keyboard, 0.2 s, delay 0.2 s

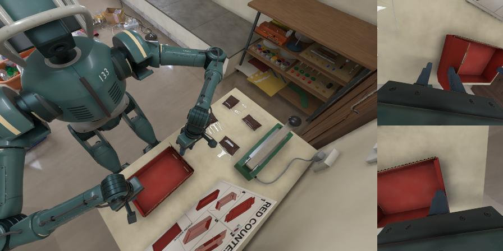R -195 710 82, -1 100 0, -74 -1 -67, 0. L 9 676 267, -18 97 -17, -72 -24 -65, 40. Base. Camera 779, 2 87 49, 100 -3 0

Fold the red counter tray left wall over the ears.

L> a9 f6 s9 i3 l3 z10
